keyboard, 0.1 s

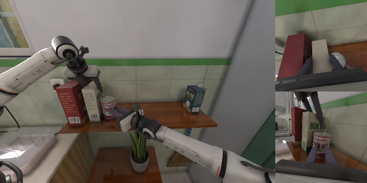R -134 308 439, -74 10 66, 67 0 75, 30. L -246 202 488, -3 81 59, 100 0 6, 59. Camera 370, 0 41 91, 100 0 0

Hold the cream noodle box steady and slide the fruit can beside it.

L> x3
